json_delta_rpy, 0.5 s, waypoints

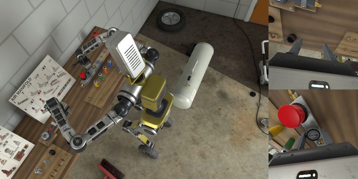R 530 -44 867, 0 0 -100, 95 -30 0, 51. L 399 375 957, 0 0 -100, 0 -100 0, 70. Base. Camera -395 591 2234, 32 -40 -86, -88 -46 -12

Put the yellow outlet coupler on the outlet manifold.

{"right": {"position": {"x": -11.2, "y": 7.3, "z": 49.8}, "rotation": {"roll": -0.2, "pitch": 0.1, "yaw": 12.6}, "grip": 0.42}, "left": {"position": {"x": 0.0, "y": -0.7, "z": 0.0}}, "base": {"forward": 0.4, "left": -0.1, "turn_left": 0.0}}
